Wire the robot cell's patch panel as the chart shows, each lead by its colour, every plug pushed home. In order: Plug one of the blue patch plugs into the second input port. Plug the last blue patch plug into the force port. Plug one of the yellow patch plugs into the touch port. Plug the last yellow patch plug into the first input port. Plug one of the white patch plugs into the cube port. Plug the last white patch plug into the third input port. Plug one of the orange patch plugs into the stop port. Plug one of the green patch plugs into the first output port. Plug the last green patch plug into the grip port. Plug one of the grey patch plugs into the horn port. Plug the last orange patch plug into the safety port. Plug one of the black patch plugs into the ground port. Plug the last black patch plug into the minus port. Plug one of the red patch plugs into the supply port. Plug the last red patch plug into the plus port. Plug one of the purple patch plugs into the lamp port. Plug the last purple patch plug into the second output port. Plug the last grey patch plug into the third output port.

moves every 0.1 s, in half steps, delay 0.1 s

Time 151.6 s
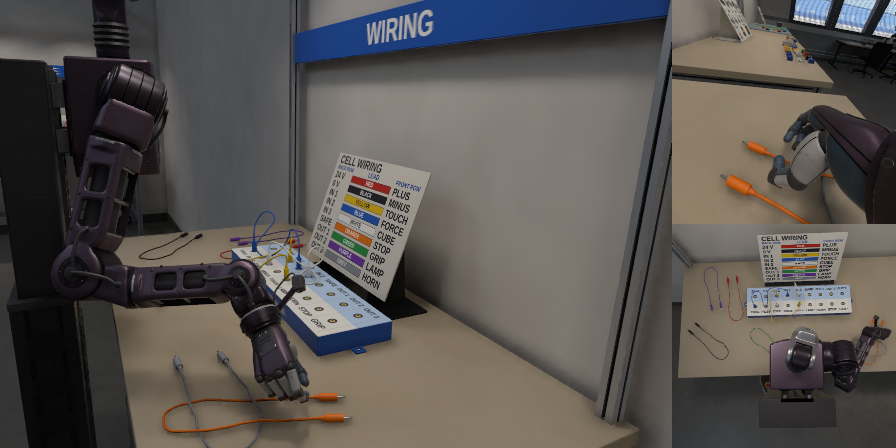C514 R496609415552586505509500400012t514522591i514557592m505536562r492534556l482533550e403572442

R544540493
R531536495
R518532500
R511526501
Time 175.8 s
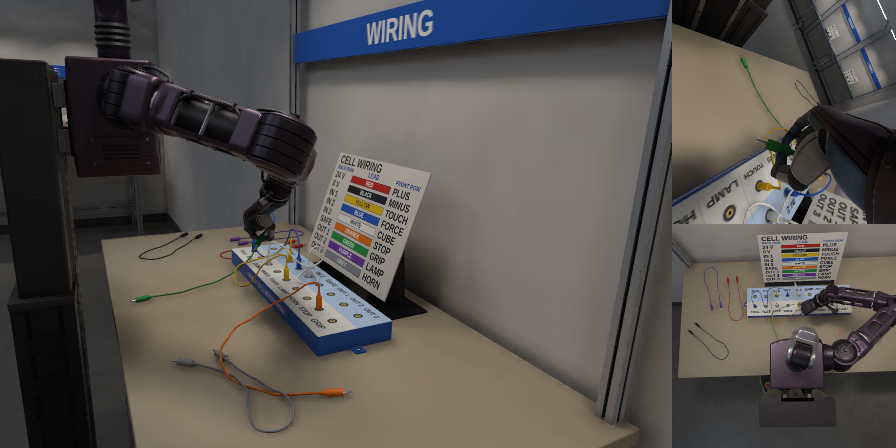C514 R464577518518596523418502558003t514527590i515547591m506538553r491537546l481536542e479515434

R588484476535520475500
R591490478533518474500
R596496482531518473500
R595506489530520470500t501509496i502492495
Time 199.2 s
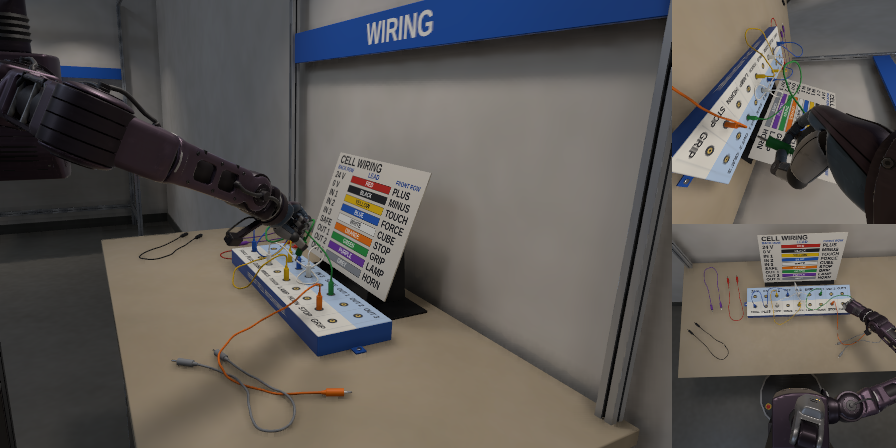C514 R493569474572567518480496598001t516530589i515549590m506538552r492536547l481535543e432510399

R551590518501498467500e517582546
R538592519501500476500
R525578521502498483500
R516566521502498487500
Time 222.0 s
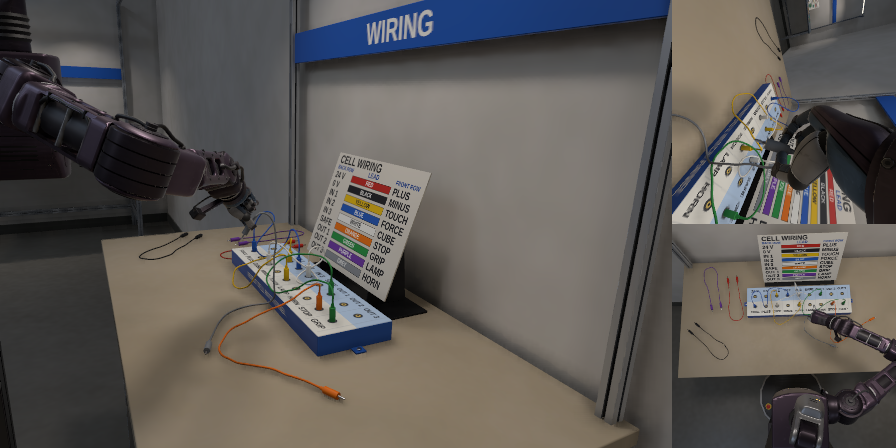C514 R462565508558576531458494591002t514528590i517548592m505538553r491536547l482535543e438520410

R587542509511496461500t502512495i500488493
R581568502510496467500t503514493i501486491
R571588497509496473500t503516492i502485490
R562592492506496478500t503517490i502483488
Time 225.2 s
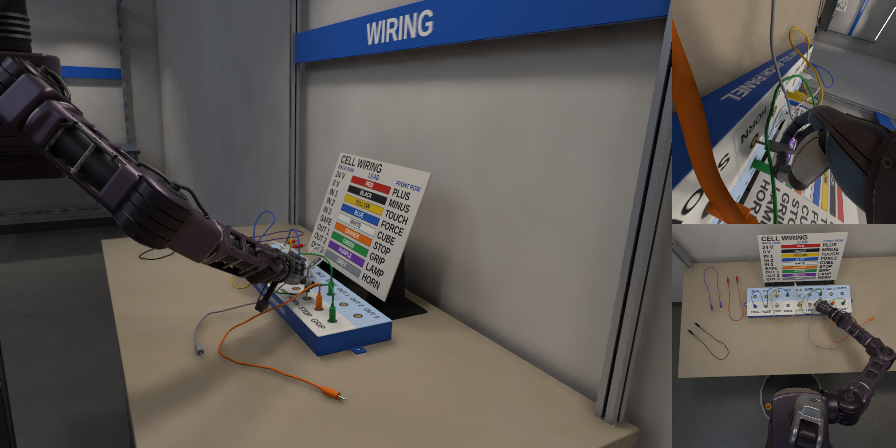C514 R489598509578547542453500588002t513528590i517548592m505538553r491536547l481536543e436540424

R497504501
R497504501
hold
Rt503510495i500490494
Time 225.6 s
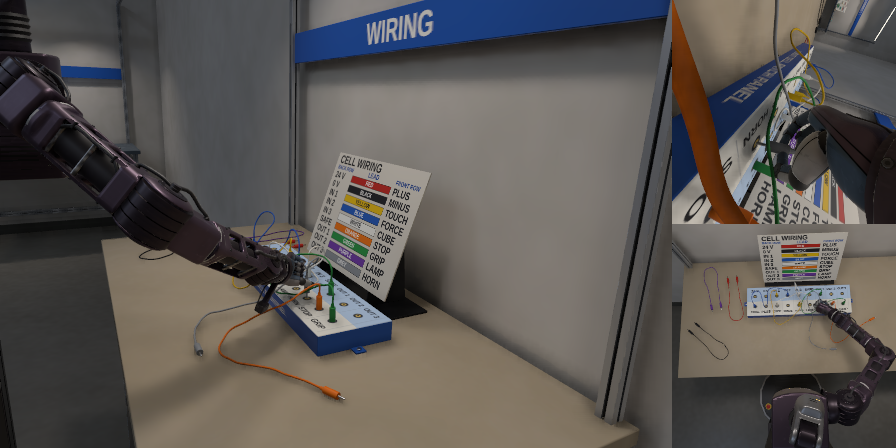C514 R489599509578547542453500588002t512528590i517548592m505538553r491536547l481536543e436540425

R500502500t504512494i501488493
Rt504514493i502486491
Rt504516492i503485490
Rt505518490i504484489
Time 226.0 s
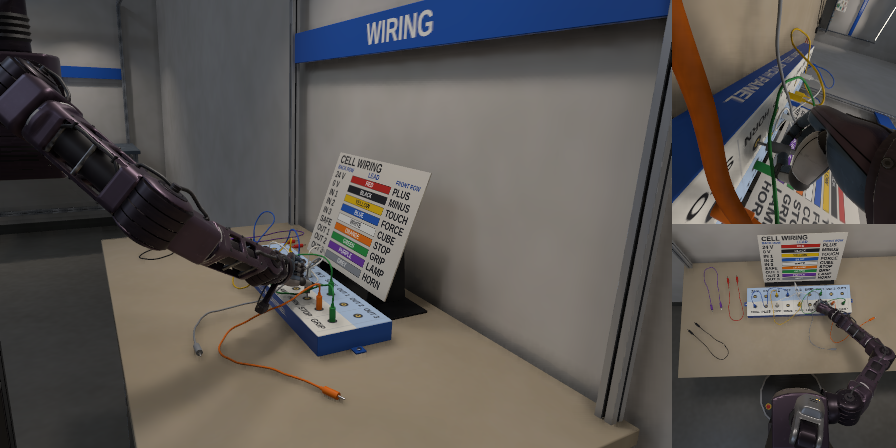C514 R489599509578547542453500588002t512528590i516547592m505538553r491536547l481536543e436540425

Rt505519489i504482487
hold
hold
R501504494
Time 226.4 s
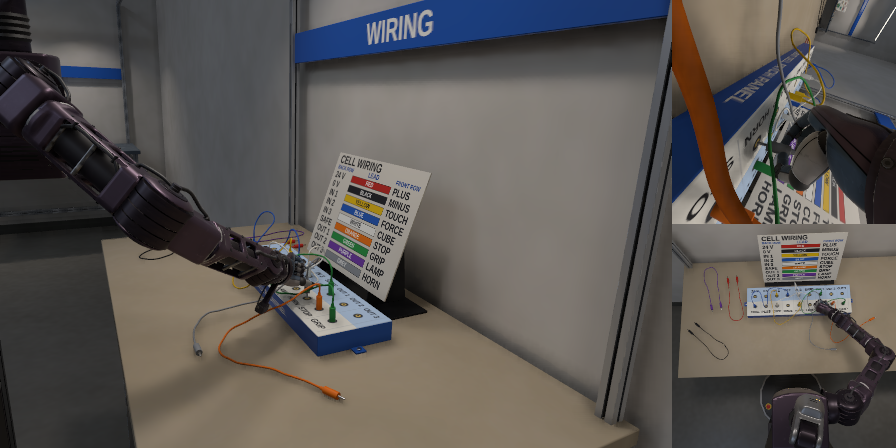C514 R489599509578547542453500588001t512528590i516547591m505538553r491536547l481536543e436540425

R503506486
R503510486
R500514491
R499518497
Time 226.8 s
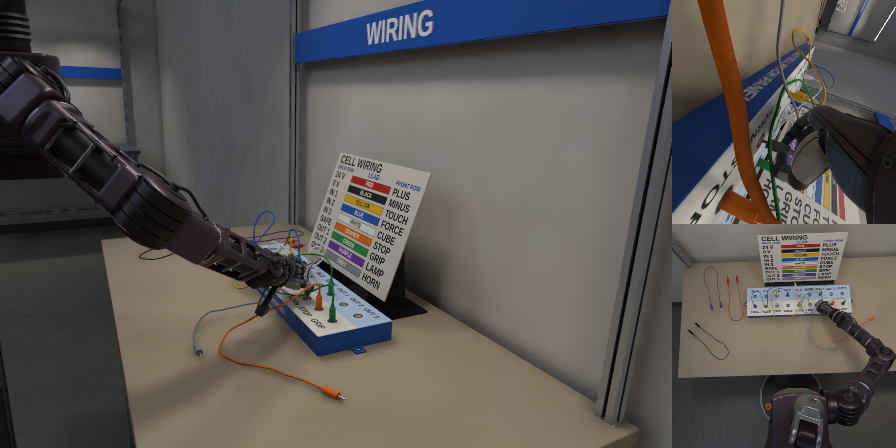C514 R489600508578547542453499588002t514528590i515547591m505538553r491536547l481536543e436540424

R499520497
R499522497
R499524497
R501520498
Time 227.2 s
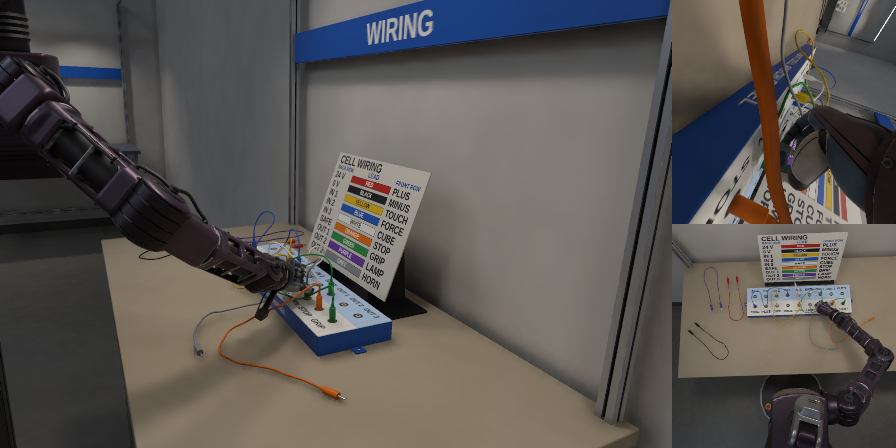C514 R489602508578546542453499588001t513529590i515547591m505538553r491536547l481536543e436541426

hold
hold
hold
hold
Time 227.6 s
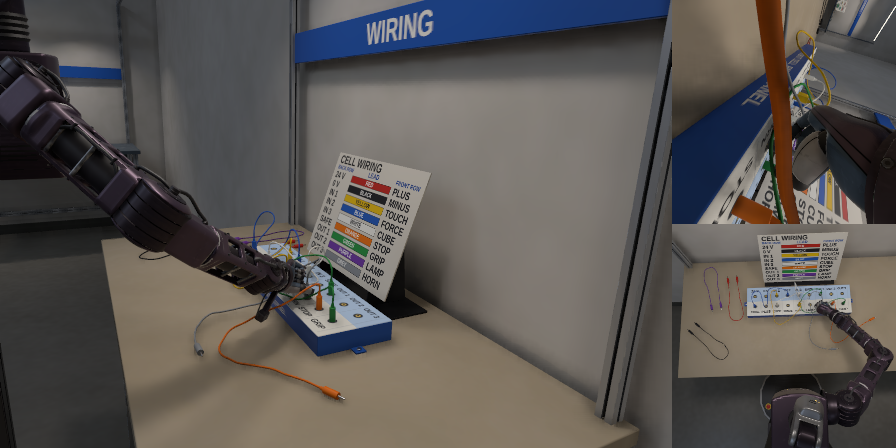C514 R489602508578546542453499588001t512529590i515547591m505538553r491536547l481536543e436542426

R499504497
R499494497
R499492497
R498492499i504482488
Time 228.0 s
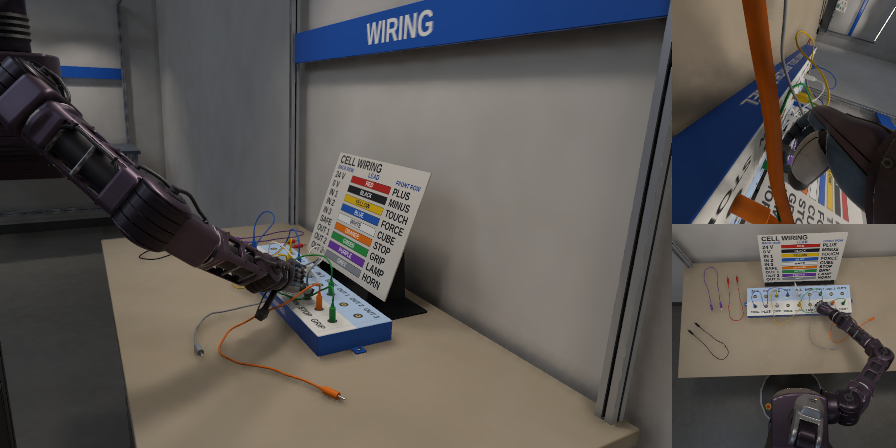C514 R489601507578547542453500588002t514528590i515547592m505538553r491536547l481536543e436541425

R498496499t502514493i503488492m500500502r500500501l501499502
R495496497t500503498i500500497m500500505r500499503
R484486492t500494500i499509500m500501507r501498507l501498506
R471472486t500493501i499510500m500499508r500499504l500499503
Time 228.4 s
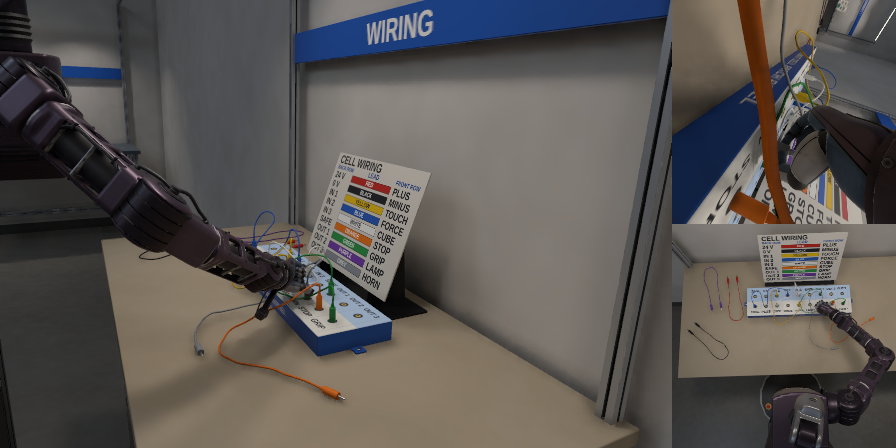C514 R489601507578547541453500588004t515528590i515550591m505537557r491535550l482534545e435541423

R460452482t500492501i499509500
R458438481i499504500r500500502l500500501
R463426484t500499500i500501500
R469426487i500499500
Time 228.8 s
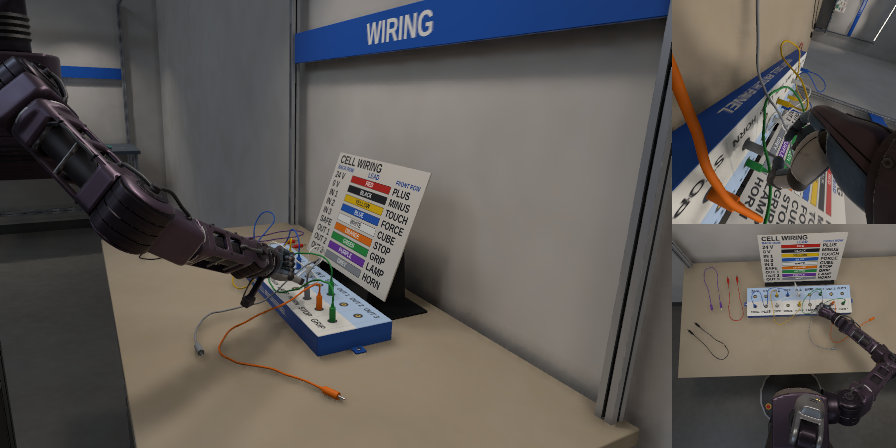C514 R482590503578547541453500588015t515520591i514558591m505536562r492534554l482534548e431537413

R479450492r500500501l500500501
R490476497r500500501l500500501
hold
Rr500499501
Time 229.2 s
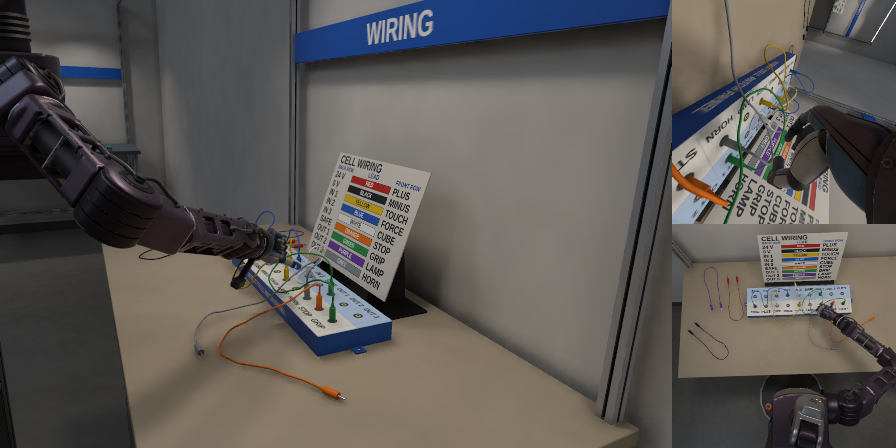C514 R479583502578547541453500588013t515521591i514558591m505536562r492534555l482533549e431535409

hold
Rl501500501
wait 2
R499494488503514508500l500499500
R503488472505530516500
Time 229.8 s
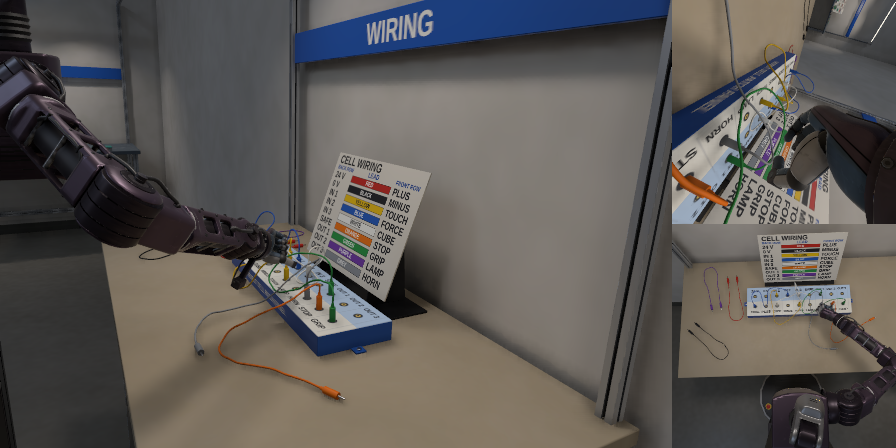C514 R480583501578547540455499589013t515521591i514558591m505536562r492534556l482533550e430535409

R503486457508542524500
R506484452512548526500
R507488450516554526500
R507492450519558525500
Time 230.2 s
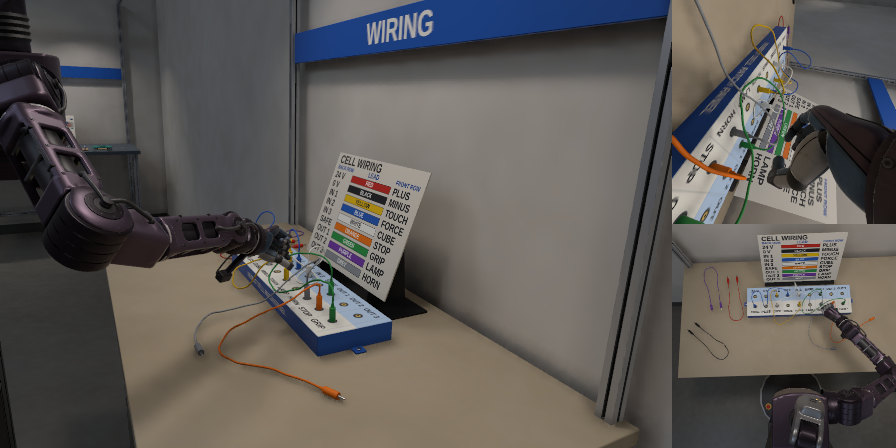C514 R481581492578559520484487598013t515521591i514558591m505536562r492533556l482533550e419544404

R508496448522558524500
R508498448522558522500
R508502448526560520500
R507506450527562518500
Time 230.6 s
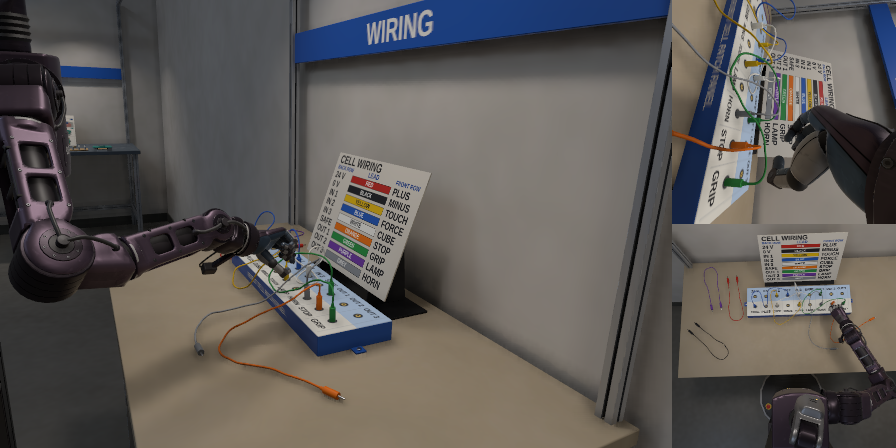C514 R482581481572569501524473593013t515521591i514558591m505536562r492533556l482533550e405556406

R507508450528564516500
R508508453529562514500
R511508454531562509500
R513508455532562507500
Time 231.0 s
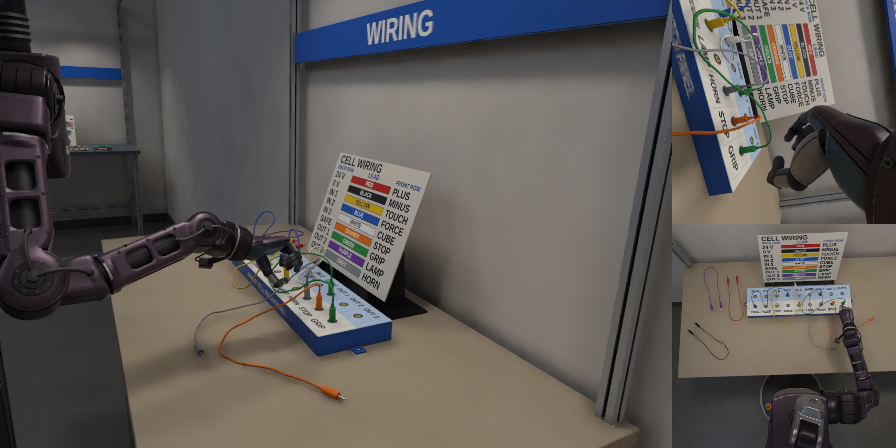C514 R484583470563577488561461569013t515521591i514558591m505536562r492533556l482533550e392568417

R514506458534560503500
R518502460535560502500
R519500461534560499500e480526586
R522498460533560496500e500516563
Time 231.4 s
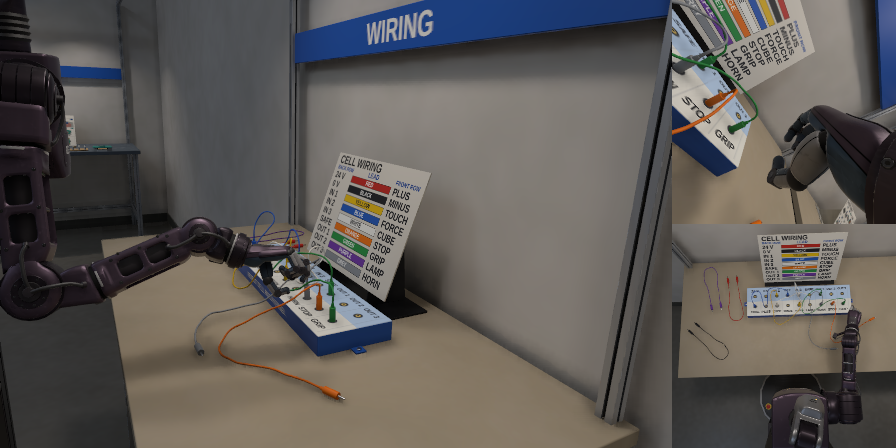C514 R486584461555582483582451530013t515521591i514558591m505536562r492533556l482533550e384575434

R525498459534560494500e514508540
R527496458535560493500e524502532
R527496460537558494500e531498522
R527496460537558494500e539494512
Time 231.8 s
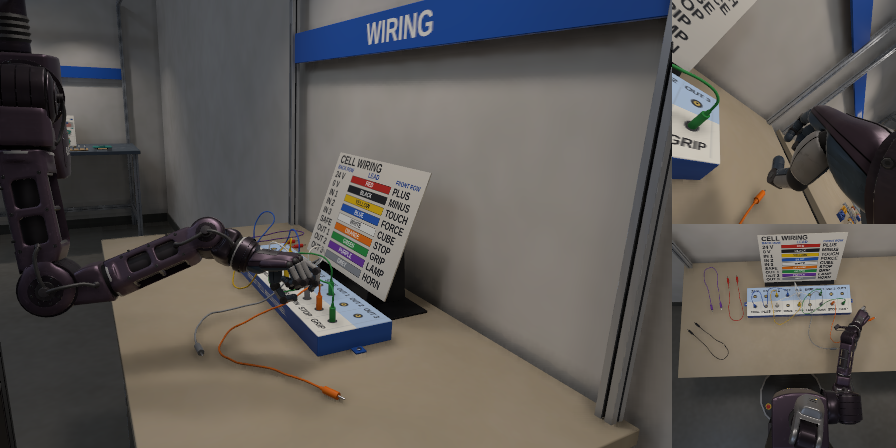C514 R491584452550584482584447485013t515521591i514558591m505536562r492533556l482533550e388576440

R526500457537558494500e546492502
R523504453537556494500e546488498
R519508452538556492500e539492512
R517510452539556493500e533494532
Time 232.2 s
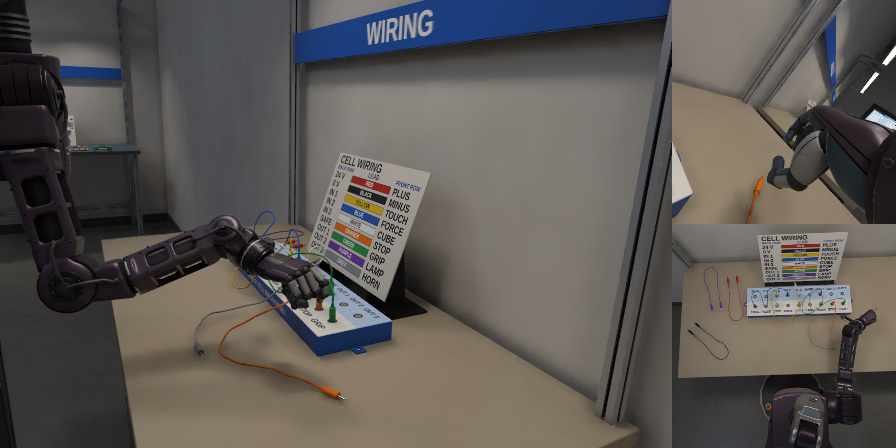C514 R495585443548587485568453444013t515521591i514558591m505536562r492533556l482533550e395574441

R512514457540554491500
R511518461540554491500
R505524467537554489500
R503526472535556488500
